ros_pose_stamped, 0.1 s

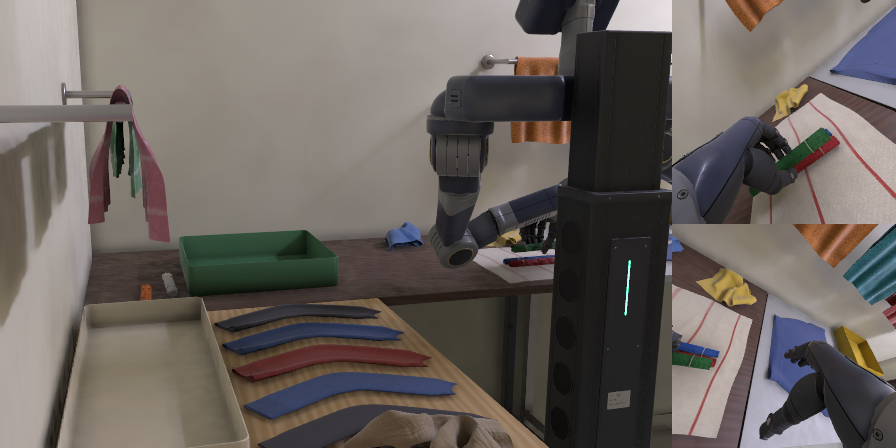R 346 -344 173, 0 0 -100, 95 -32 0, 96, tips 15 -12 123, 21 106 124, 4 106 125, -13 107 122, -28 104 102. L 386 -161 62, 33 -1 -95, -94 3 -33, 20, tips 15 -28 125, 21 -63 126, 4 -62 125, -12 -61 121, -28 -59 109. Base. Camera -1259 812 468, 95 -25 -19, -26 -97 0
right_pose: {position: {x: 0.3456, y: -0.3444, z: 0.1729}, orientation: {x: -0.814, y: -0.581, z: -0.001, w: 0.001}}
right_gripper: {position: 0.0960}
right_thumb: {thumb_x: 0.0149, thumb_y: -0.0120, thumb_z: 0.1231}
right_index: {index_x: 0.0211, index_y: 0.1057, index_z: 0.1242}
right_middle: {middle_x: 0.0039, middle_y: 0.1063, middle_z: 0.1253}
right_ring: {ring_x: -0.0125, ring_y: 0.1067, ring_z: 0.1216}
right_little: {little_x: -0.0282, little_y: 0.1044, little_z: 0.1022}
left_pose: {position: {x: 0.3863, y: -0.1612, z: 0.0616}, orientation: {x: -0.685, y: 0.709, z: -0.119, w: 0.115}}
left_gripper: {position: 0.0200}
left_thumb: {thumb_x: 0.0154, thumb_y: -0.0277, thumb_z: 0.1247}
left_index: {index_x: 0.0211, index_y: -0.0631, index_z: 0.1258}
left_middle: {middle_x: 0.0043, middle_y: -0.0623, middle_z: 0.1253}
left_ring: {ring_x: -0.0125, ring_y: -0.0605, ring_z: 0.1214}
left_little: {little_x: -0.0279, little_y: -0.0592, little_z: 0.1093}
base: {forward: 0.0000, left: 0.0000, turn_left: 0.000}

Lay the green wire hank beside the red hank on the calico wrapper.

right_pose: {position: {x: 0.3457, y: -0.3443, z: 0.1729}, orientation: {x: -0.814, y: -0.581, z: -0.001, w: 0.001}}
left_pose: {position: {x: 0.3855, y: -0.1664, z: 0.0586}, orientation: {x: -0.691, y: 0.701, z: -0.125, w: 0.119}}
left_gripper: {position: 0.0052}
left_thumb: {thumb_x: 0.0156, thumb_y: -0.0494, thumb_z: 0.1181}
left_index: {index_x: 0.0208, index_y: -0.0510, index_z: 0.1214}
left_middle: {middle_x: 0.0047, middle_y: -0.0570, middle_z: 0.1232}
left_ring: {ring_x: -0.0122, ring_y: -0.0579, ring_z: 0.1205}
